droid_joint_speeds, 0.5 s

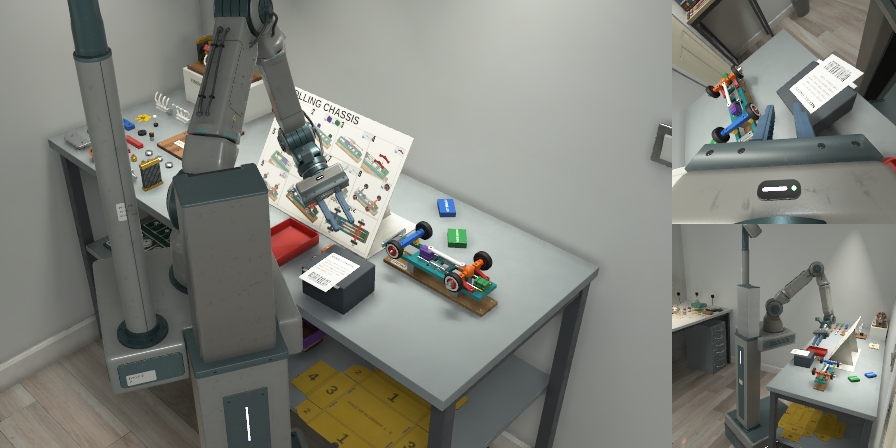R joints 30 40 -13 126 -44 57 4, 179 -310 139, -79 -23 -58, -4 95 -32, 27. Torso joints 580. Base. Camera -1190 162 1134, 78 -26 -57, -32 -95 0

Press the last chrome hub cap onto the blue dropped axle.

[-0.12, 0.17, 0.26, 0.09, -0.29, -0.35, -0.33, 0.76, 0.000, 0.000, 0.000, 0.000]
